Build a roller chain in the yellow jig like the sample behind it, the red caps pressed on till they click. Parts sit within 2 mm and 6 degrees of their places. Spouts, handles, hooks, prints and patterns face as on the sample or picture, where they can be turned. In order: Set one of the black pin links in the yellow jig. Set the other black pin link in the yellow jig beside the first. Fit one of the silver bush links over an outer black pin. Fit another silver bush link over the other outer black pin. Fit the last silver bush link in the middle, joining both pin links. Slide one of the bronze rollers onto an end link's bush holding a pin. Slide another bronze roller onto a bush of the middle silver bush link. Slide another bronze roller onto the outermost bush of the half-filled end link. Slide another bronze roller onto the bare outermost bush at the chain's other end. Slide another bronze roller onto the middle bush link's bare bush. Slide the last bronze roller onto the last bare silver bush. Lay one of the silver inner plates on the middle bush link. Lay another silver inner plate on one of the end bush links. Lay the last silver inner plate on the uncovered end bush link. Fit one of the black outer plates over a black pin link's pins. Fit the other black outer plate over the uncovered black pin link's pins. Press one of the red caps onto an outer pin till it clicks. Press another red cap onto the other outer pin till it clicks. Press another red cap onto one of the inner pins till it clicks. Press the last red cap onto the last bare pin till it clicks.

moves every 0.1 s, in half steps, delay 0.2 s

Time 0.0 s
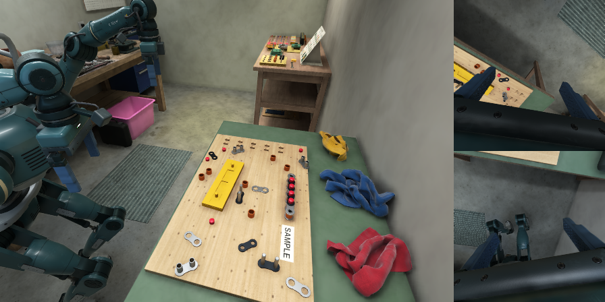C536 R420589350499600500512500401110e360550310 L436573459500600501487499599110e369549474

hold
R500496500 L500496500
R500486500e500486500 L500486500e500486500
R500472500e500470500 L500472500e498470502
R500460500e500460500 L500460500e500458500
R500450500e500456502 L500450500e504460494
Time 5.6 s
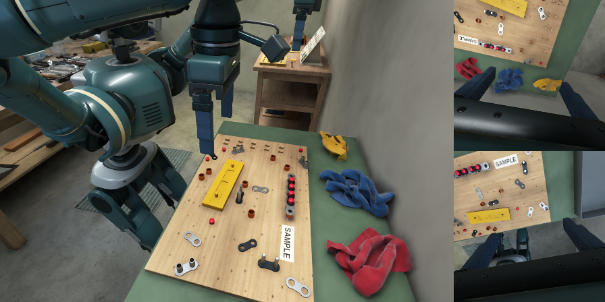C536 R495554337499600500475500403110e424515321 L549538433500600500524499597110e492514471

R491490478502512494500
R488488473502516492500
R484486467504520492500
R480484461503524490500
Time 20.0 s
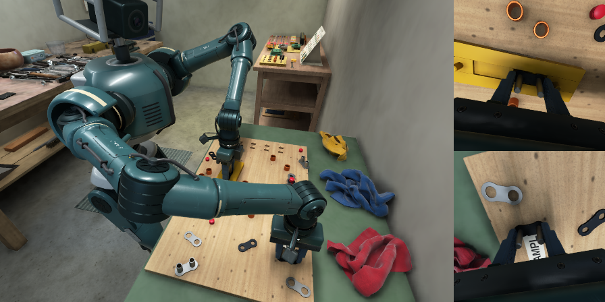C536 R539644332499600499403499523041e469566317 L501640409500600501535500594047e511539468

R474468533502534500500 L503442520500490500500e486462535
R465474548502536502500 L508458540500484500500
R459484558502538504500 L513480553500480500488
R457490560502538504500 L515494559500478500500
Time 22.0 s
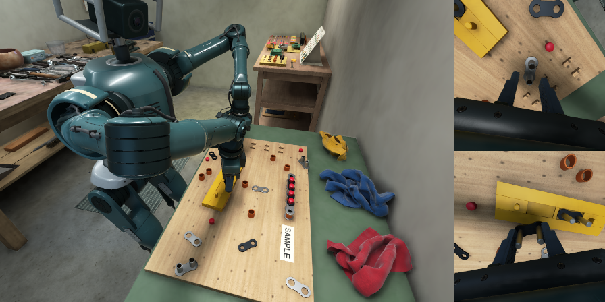C536 R499632388496600507498493600041e469548323 L512635449499600500467499594035e508548517

R487518517502538504500 L500510500
R493518510500538504500
R496514504500528504500 L500502500
R500512502500514502500
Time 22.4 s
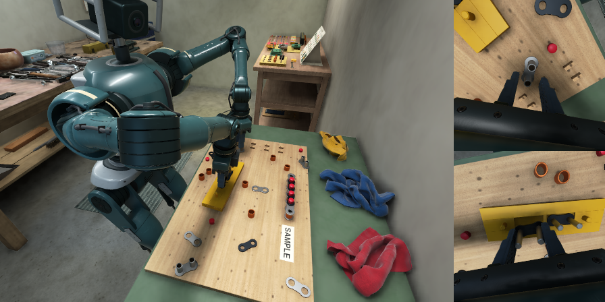C536 R495635393495599509525492596041e471548325 L512637450499600500462499593035e509549517

R500510500
hold
R500502500
hold
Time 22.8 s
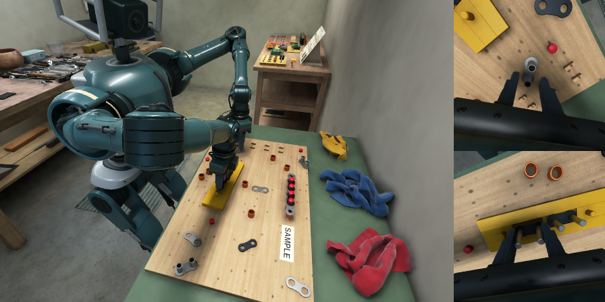C536 R495638394495599509535493593041e472549326 L512637450499600500463499593035e509549517

R500500500
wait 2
R500504500 L498504500
R500508500500498498500 L496510500
R500510500 L498520500e508522498
R500508500 L500528500e510534501
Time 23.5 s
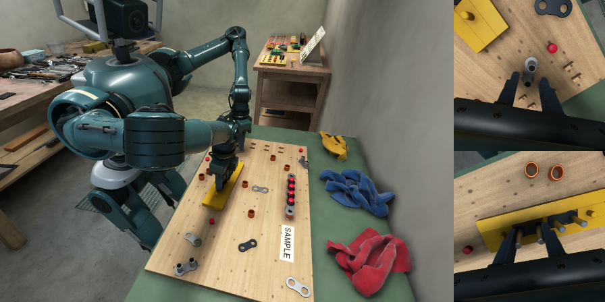C536 R495639394495599509534493594041e472549326 L512638450499600500463499593035e509550517

R500506498 L500532500e510534497
R500504496498498500500 L500532500
R500502496496498498500 L500522500
R500504500492498496500 L500512500
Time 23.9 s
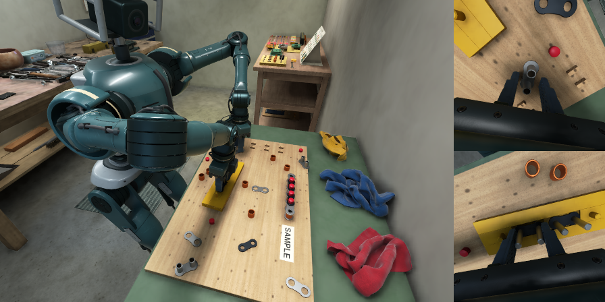C536 R495640393496599509534493594041e473550326 L511644450499600501463499593035e511556517

R500504500490500495500
R500504502488502495500
R500502502492502496500
R500502502496502498500
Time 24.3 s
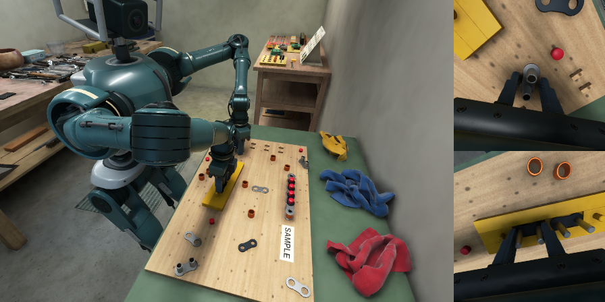C536 R495641393499600503533497594041e475548330 L511646450499600501463499593035e511556517

hold
hold
R500502500500500500510 L500502500500500500465
R500502500500500500506
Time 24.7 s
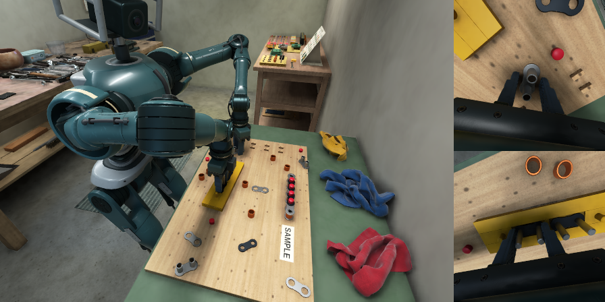C536 R495641393500600500534500594041e476547331 L511646450499600501463499593035e511556517

hold
hold
R500498502 L500500500
R500486502 L500494500500496500500
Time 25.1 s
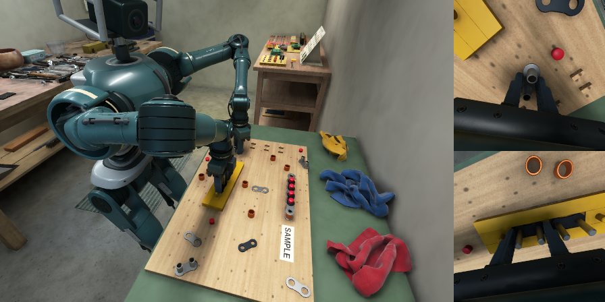C536 R495641393500600500534500594047e476547332 L511646450499600501463499593023e511556516

R500470500 L500484498500490500500
R495446490500496500500 L498474492500484500500
R491432478500490500500e461462474 L495468482500480500500
R483446449500484500500 L492464470500476500500
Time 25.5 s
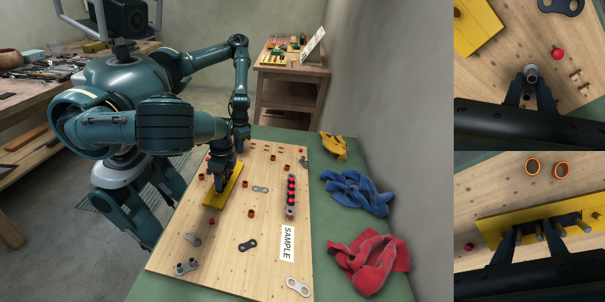C536 R495637393500600500533500594047e473544330 L512644450499600501458499591023e511555517

R476470421500478500488 L490464460500476500500
R471490403500474500500 L489466453500476500500
R471500401498474500500 L489468449500476500500e511476451
R471504403498474500500 L487470449500476500500e509474449
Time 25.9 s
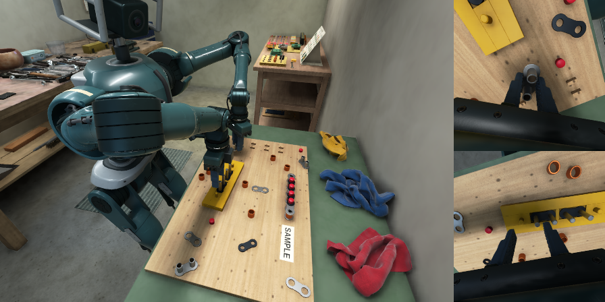C536 R491627381500600500521500598039e459542316 L510637443499600501443499582023e512551510

R471508403498474502500e404546433 L487474447500478500500e509476447
R471508403500474502500e398568435 L487478447500478500500
R469508402500474500500e393570448 L489478449498476500500
R469508404498474500500e392560460 L490482456498476500500
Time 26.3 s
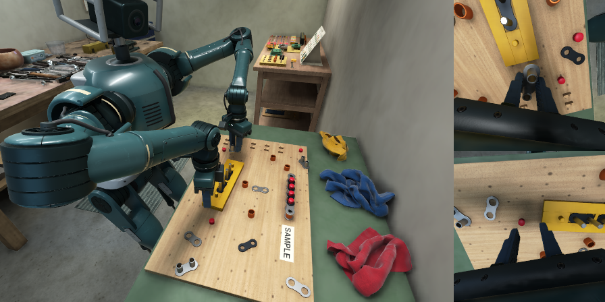C536 R485628360500600500502500600035e438552301 L507631432499600501430499571023e514546499

R471510405498474500500e401560475 L490488460500476500500
R475514411498476500500 L492494464500476500500
R476516421498476500500 L494496468500478500500
R481518439500474500500 L495500476500478500500
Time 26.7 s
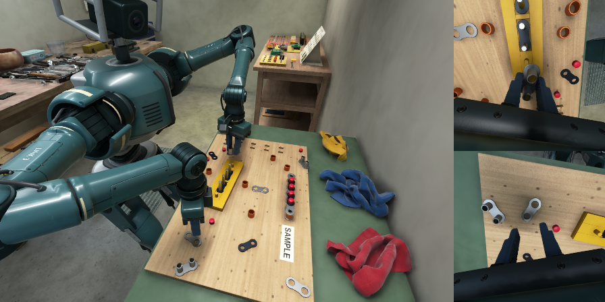C536 R478630340500600500483500598035e416565295 L505627422500600501418499557023e515544490

R485520453500474502500 L495506480500476500500
R492522468498474502500 L497510486498476500500
R495520480498476500500 L498512492498478500500
R498516492500484500500 L500512498500486500500
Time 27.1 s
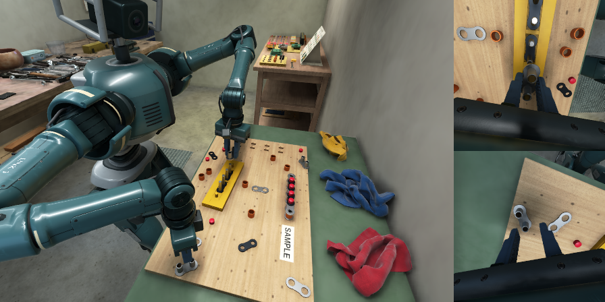C536 R475634327499600500465500594035e407570295 L504628417500600501409499542023e515544485

R498512496 L500510498
R500508500 L500506498
R502504500 L500504500
hold
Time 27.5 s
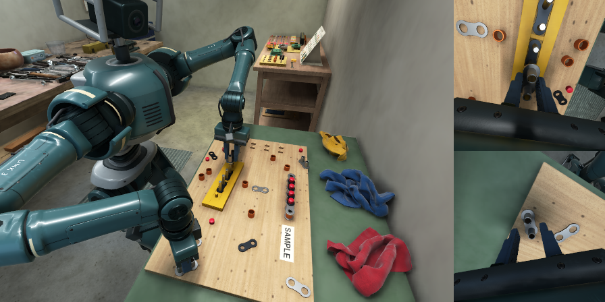C536 R474637326499600500456500590035e406570295 L504630416500600500406499534023e515545484

hold
hold
R500504502 L500502500500498500500
R502508502500502500500 L500504502498496500500
R502518502 L502506502
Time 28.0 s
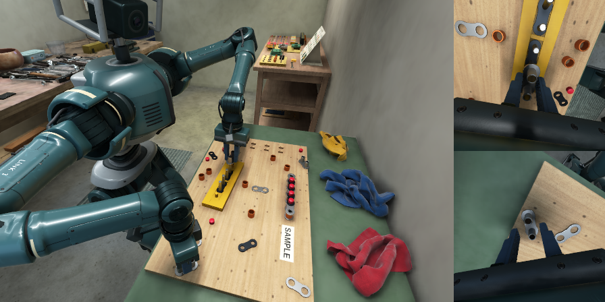C536 R474638326499600500456500590035e407570295 L504631416500600500406500534023e515545484

R500528500 L502508500
R500534500 L500510500
R500532500 L498510500
R500522500 L500506500
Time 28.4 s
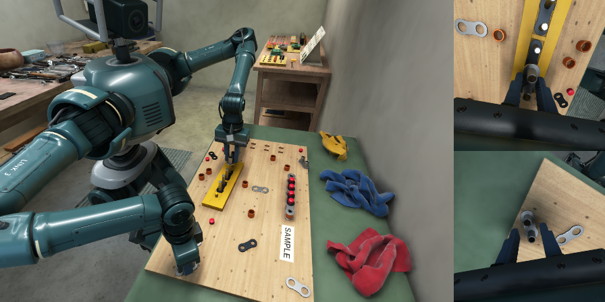C536 R474642326499600500457500590035e408570295 L504632416500600499406500533023e516546484

R500510500 L500502500
R500504500 L500500500
hold
R500504500500500500500
